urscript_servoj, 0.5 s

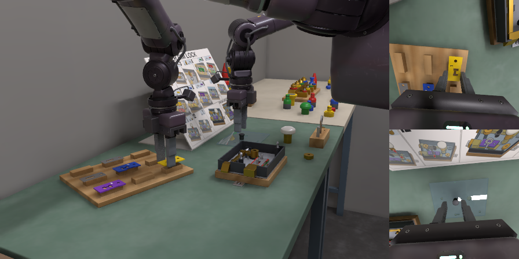R joints 96 19 -112 79 -71 9 -53, 539 -95 897, 0 0 -100, 38 -92 0, 34. L joints 107 46 -125 104 -65 6 57, 469 238 895, 0 -1 -100, -100 -3 0, 29. Torso joints 746. Base. Camera -214 708 1208, 74 -61 -28, -64 -77 -2
servoj([1.6716, 0.3395, -1.9496, 1.3791, -1.2471, 0.1529, -0.9181]) # right
rq_move(177) # right
servoj([1.8621, 0.7984, -2.1887, 1.8080, -1.1267, 0.1062, 0.9973]) # left
rq_move(187) # left
set_torso([0.746])
set_base([0.000, 0.000, 0.0000])

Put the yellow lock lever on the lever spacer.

servoj([1.6711, 0.3388, -1.9499, 1.3774, -1.2469, 0.1533, -0.9188]) # right
servoj([1.9013, 0.7447, -2.0425, 2.0996, -1.2395, 0.0841, 1.5154]) # left
rq_move(255) # left
set_base([0.000, 0.000, 0.0001])
